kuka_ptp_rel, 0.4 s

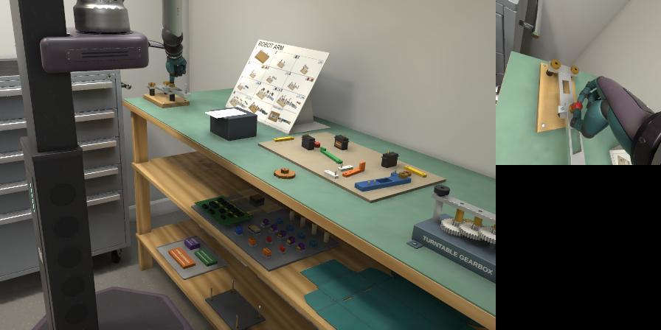R joints -33 68 19 80 15 -6 -42, 467 488 937, 4 5 -100, 49 87 6, 5, tips 17 32 106, 19 60 108, 7 45 63, -10 43 56, -22 42 51. Torso joints 876. Base. Camera -306 -1202 1301, 53 77 -36, 83 -55 4

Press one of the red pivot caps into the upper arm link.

PTP_REL {A1 0.29, A2 -0.01, A3 0.18, A4 0.18, A5 -0.20, A6 -0.08, A7 -0.06}
GRIP(0.0)
